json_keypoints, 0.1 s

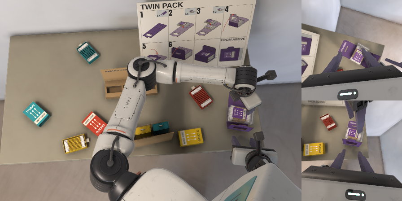R 422 1 71, 41 28 -87, 57 -82 0, 52. L 543 86 63, 18 -16 -97, -39 -92 8, 80. Base. Camera 71 115 1147, 22 20 -95, 65 -76 -1
{"right": {"points": [372.8, -32.8, 174.9, 401.8, 30.4, 70.8, 442.5, -28.4, 71.0]}, "left": {"points": [521.4, 105.7, 179.8, 523.4, 40.8, 67.2, 562.7, 132.2, 59.4]}, "base": [0.0, 0.0, 0.000]}

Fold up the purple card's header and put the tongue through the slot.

{"right": {"points": [372.8, -33.0, 174.8, 401.9, 30.3, 70.8, 442.6, -28.5, 70.9]}, "left": {"points": [537.5, 105.0, 180.4, 547.9, 42.0, 66.5, 564.0, 143.3, 58.4]}}
